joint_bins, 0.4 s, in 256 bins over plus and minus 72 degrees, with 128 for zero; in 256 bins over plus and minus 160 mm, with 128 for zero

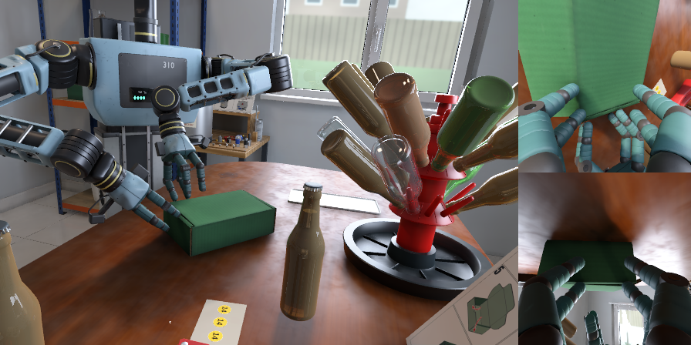R joints 51 62 -70 110 -72 53 28, 418 -109 816, -2 72 -69, -100 -4 -1, 46, tips 19 -31 131, 19 31 131, -19 31 131, -19 -33 131. L joints 95 7 -106 115 -120 85 114, 399 -41 853, 51 1 -86, 86 2 51, 63, tips 18 41 131, 19 -38 131, -19 -32 131, -19 42 131. Torso joints 623. Base. Camera 1085 -387 1136, -74 61 -29, 61 79 7

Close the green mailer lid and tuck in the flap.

129 129 129 130 128 129 130 108 128 128 128 128 128 128 128 128 128 128 129 128 129 130 127 132 127 128 129 167 128 130 128 128 125 128 128 119 128 128 130 128 128 128 128 128
